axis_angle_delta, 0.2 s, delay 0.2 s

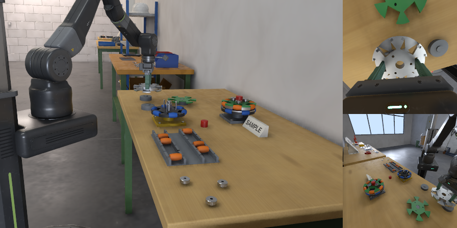R 634 26 87, 0 0 -100, -82 -57 0, 80. Base. Camera -584 -1011 388, 78 57 -27, 59 -80 3

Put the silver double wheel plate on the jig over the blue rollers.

position: -5.5 -7.8 2.7; rotation: 0.03 -0.01 -1.00 3.8; gripper: 7.1
base: 0.0 0.0 0.0
